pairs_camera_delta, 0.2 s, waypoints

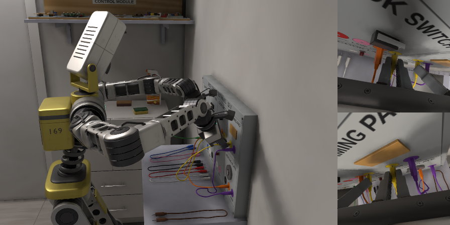R 193 106 1052, 54 57 62, 9 69 -72, 11. L 184 76 1129, 58 82 -3, 10 -11 -99, 11. Base. Camera 685, 1 -95 -32

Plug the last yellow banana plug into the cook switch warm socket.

R: position x=+20 y=-1 z=+1 rotation rx=+0.2 ry=+0.6 rz=-0.8 grip=-11 | L: position x=+21 y=-1 z=+3 rotation rx=-0.1 ry=-0.2 rz=-1.2 grip=-11 | base forward=+0 left=+0 turn_left=+0.0
